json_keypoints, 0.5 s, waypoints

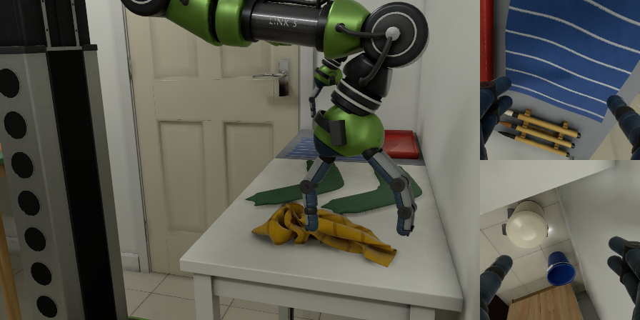R 632 -316 924, 14 -19 -97, 96 -20 18, 106, tips 0 -62 146, 12 61 147, -12 61 147. L 495 588 924, 12 11 -99, -97 -18 -14, 105, tips 0 62 146, 12 -61 147, -12 -61 147. Base. Camera 659 -854 1154, -31 91 -27, 95 32 -4
{"right": {"points": [614.8, -292.9, 1040.1, 571.1, -303.2, 912.3, 692.3, -328.5, 934.8], "thumb": [0.0, -62.2, 145.8], "index": [11.5, 60.6, 147.0], "middle": [-11.5, 60.6, 147.0]}, "left": {"points": [480.5, 574.2, 1042.1, 433.6, 576.4, 915.1, 555.4, 599.5, 932.2], "thumb": [0.0, 61.6, 145.7], "index": [11.5, -60.6, 146.8], "middle": [-11.5, -60.6, 146.8]}, "base": [0.0, 0.0, 0.000]}

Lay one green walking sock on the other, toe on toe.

{"right": {"points": [645.1, -201.5, 1060.6, 650.3, -233.8, 937.3, 703.3, -284.5, 983.2], "thumb": [0.0, -41.0, 145.8], "index": [11.5, 39.6, 146.9], "middle": [-11.5, 39.6, 146.9]}, "left": {"points": [553.9, 521.2, 1066.1, 551.0, 530.1, 939.3, 613.6, 578.1, 969.3], "thumb": [0.0, 40.4, 145.7], "index": [11.5, -38.5, 146.7], "middle": [-11.5, -38.5, 146.7]}, "base": [0.0, -0.1, 0.000]}
